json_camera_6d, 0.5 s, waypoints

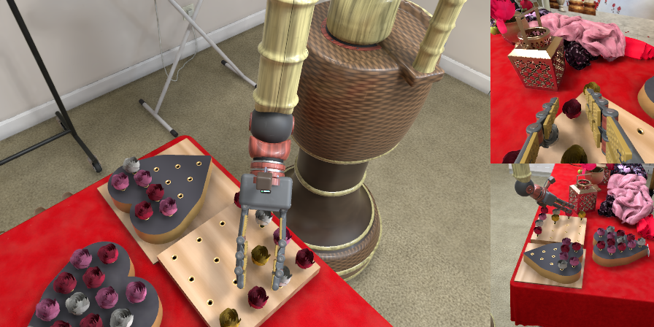R 24 200 669, -9 99 -10, -99 -8 6, 46. Camera 747, 0 -65 -76
{"arm": {"position": [0.024, 0.200, 0.669], "rotation": [-0.055, -0.109, -0.993, -0.995, -0.081, 0.064], "gripper": 0.046}}

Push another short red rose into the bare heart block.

{"arm": {"position": [0.023, 0.229, 0.684], "rotation": [-0.056, -0.136, -0.989, -0.995, -0.078, 0.067], "gripper": 0.028}}
